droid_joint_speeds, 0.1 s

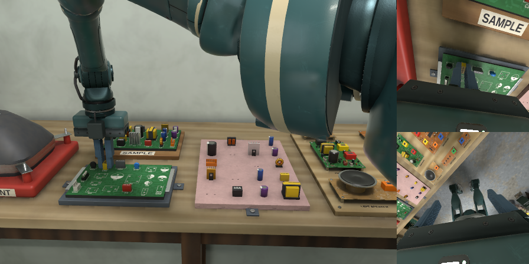R joints 131 20 -93 96 -50 97 -102, 351 -27 372, 0 0 -100, 0 -100 0, 110. L joints 7 112 -67 80 136 -44 -15, 186 692 21, 0 0 -100, 51 -86 0, 9. Torso joints 333. Base. Camera -282 120 372, 78 52 -36, 55 -83 0

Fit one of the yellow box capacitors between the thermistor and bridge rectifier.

[0.00, 0.00, 0.00, 0.00, 0.00, 0.00, 0.00, 0.00, 0.00, -0.01, 0.00, 0.00, 0.00, 0.01, 0.01, 0.78, 0.000, 0.000, 0.000, 0.00]
